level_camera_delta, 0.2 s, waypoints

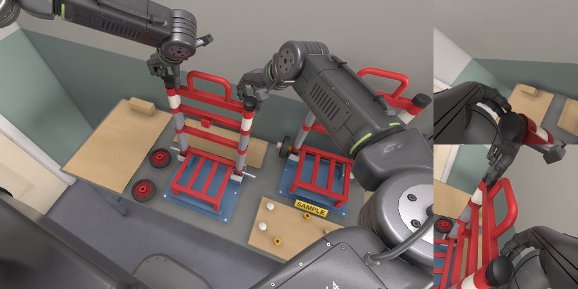R 87 433 428, 0 100 0, -55 0 83, 44, tips 12 11 105, 20 68 105, 6 68 105, -8 34 56, -18 32 50. L -130 431 515, 1 100 0, 69 0 -73, 44, tips 13 -11 105, 20 -68 105, 6 -68 105, -8 -33 56, -18 -32 50. Base. Camera 890, 0 83 56, 100 0 0

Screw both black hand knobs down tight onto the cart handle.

R500500502500500500501t500500500i500500500m500500500r500500500l500500500 L500501500500500500501t500501500i500500500m500500500l500500500 B500500500
